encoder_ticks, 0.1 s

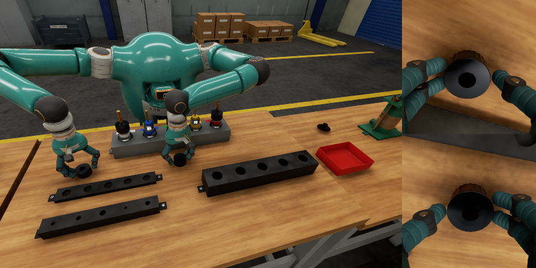R joints 105 92 -83 118 -82 78 -54, 440 -314 26, 0 0 -100, 23 -97 0, 48, tips 0 -33 146, 12 32 147, -12 32 147. L joints 117 42 -84 99 -82 82 10, 467 12 24, 0 0 -100, 32 -95 0, 48, tips 0 33 145, 12 -32 147, -12 -32 147. Torso joints 408. Base. Camera 969 -61 549, -74 22 -63, 26 96 3
3237,3092,1101,3392,1116,2936,1431,48,0,-33,146,12,32,147,-12,32,147,3374,2529,1095,3173,1110,2978,2156,48,0,33,145,12,-32,147,-12,-32,147,408,0,0,2048

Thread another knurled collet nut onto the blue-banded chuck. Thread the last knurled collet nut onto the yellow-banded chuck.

3237,3092,1102,3392,1116,2937,1431,38,0,-27,146,12,27,147,-12,26,147,3374,2529,1095,3172,1110,2978,2156,41,0,29,145,12,-27,147,-12,-27,147,408,0,0,2048
